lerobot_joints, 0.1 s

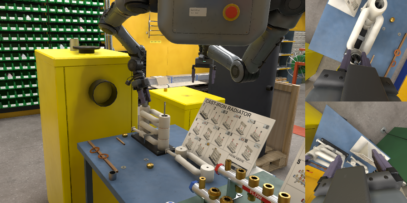R joints 30 -12 -28 79 11 -111 19, 535 6 347, 0 0 -100, 0 -100 0, 94. L joints 74 40 -108 62 -63 27 -11, 488 310 225, -23 -36 -91, -84 55 -1, 32. Torso joints 681. Base. Camera -940 15 608, 95 17 -26, 18 -98 3
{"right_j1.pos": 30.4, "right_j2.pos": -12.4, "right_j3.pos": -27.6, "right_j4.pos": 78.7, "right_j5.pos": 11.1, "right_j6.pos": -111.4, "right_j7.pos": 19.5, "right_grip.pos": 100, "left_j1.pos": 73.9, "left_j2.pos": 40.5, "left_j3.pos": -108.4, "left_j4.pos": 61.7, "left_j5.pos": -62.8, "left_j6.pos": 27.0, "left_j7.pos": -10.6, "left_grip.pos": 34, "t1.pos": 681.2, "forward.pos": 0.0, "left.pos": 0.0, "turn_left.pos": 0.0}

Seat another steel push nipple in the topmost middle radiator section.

{"right_j1.pos": 30.4, "right_j2.pos": -12.4, "right_j3.pos": -27.6, "right_j4.pos": 78.7, "right_j5.pos": 11.1, "right_j6.pos": -111.4, "right_j7.pos": 19.5, "right_grip.pos": 100, "left_j1.pos": 73.3, "left_j2.pos": 40.0, "left_j3.pos": -108.6, "left_j4.pos": 60.8, "left_j5.pos": -62.4, "left_j6.pos": 27.1, "left_j7.pos": -10.9, "left_grip.pos": 0, "t1.pos": 681.2, "forward.pos": 0.0, "left.pos": 0.0, "turn_left.pos": 0.0}
